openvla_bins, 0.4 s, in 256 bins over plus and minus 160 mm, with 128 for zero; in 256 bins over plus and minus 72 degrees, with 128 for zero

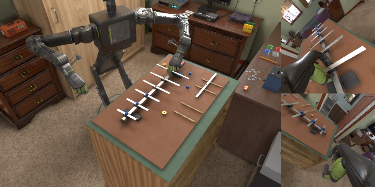R -347 -6 1327, 3 71 70, 75 45 -48, 15, tips 18 26 107, 17 68 107, 6 43 74, -10 40 66, -21 39 60. L 228 -158 1581, 3 72 69, 61 -56 56, 34, tips 15 -22 124, 24 -72 125, 6 -69 124, -10 -40 65, -21 -39 58. Base. Camera 1926, -3 -72 -70

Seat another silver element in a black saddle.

129 129 128 128 128 128 40 128 128 128 128 128 128 128 128 128 128 128 128 128 128 128 127 120 116 128 128 128 62 127 131 129 128 128 128 128 128 129 128 128 126 129 128 126 128 128 128
